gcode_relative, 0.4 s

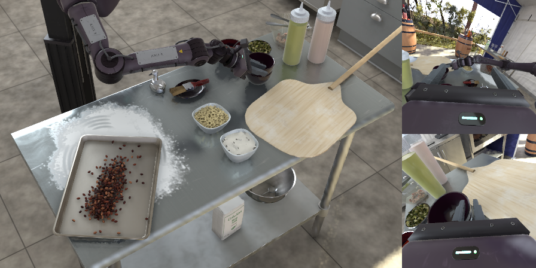R 720 -172 96, 81 33 -48, 27 -95 -18, 19. L 476 101 331, 31 -95 -7, -92 -32 21, 110. Camera 741 -1572 1161, -12 69 -71, 98 19 2

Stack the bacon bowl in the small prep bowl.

T1 G91 G1 X-6.5 Y-2.6 Z5.6
T2 G91 G1 X0.3 Y0.2 Z-0.1
